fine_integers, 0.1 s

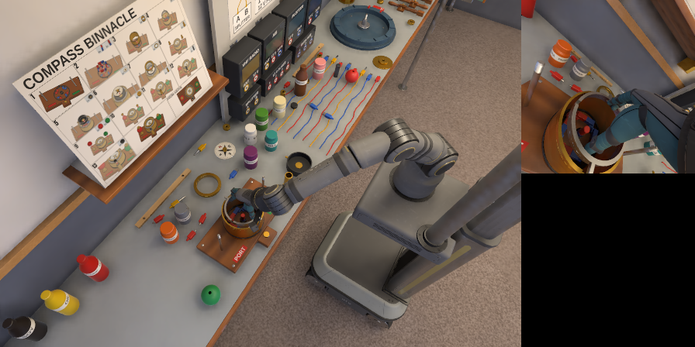R 458 402 120, 5 1 -100, 98 -18 4, 76, tips 14 0 106, 20 89 104, 6 89 105. Base. Camera 165 776 1069, 28 -45 -85, -83 -55 1
45813,40242,11960,23958,19965,643,7626,1372,0,10603,2003,8922,10427,572,8851,10544,0,0,0

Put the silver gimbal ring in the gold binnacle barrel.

45765,40200,11495,23948,19958,643,8060,1713,-3946,8565,2176,10256,9769,173,12250,8941,-9,-1,0
